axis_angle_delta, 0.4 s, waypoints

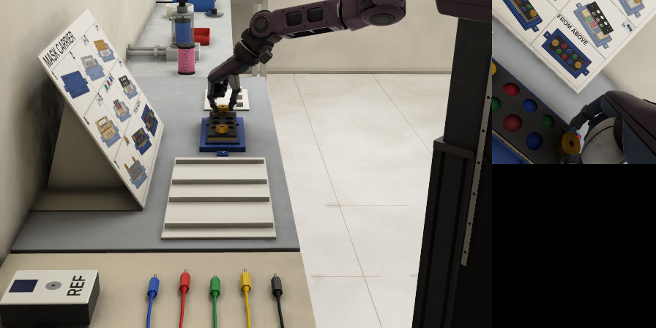R 7 -616 48, 0 0 -100, 71 -71 0, 10, tips 7 24 104, 17 55 106, 6 37 59, -8 35 53, -18 34 47. Base. Camera 1046 426 522, -67 -63 -38, -69 73 1

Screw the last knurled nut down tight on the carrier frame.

position: 0.0 0.0 0.0; rotation: 0.05 0.71 -0.70 0.1; gripper: 1.1; thumb: 0.7 -0.3 0.0; index: -0.5 0.3 0.0; middle: 0.0 0.0 0.0; ring: 0.0 0.0 0.0; little: 0.1 0.0 -0.1
base: 0.0 0.0 0.0
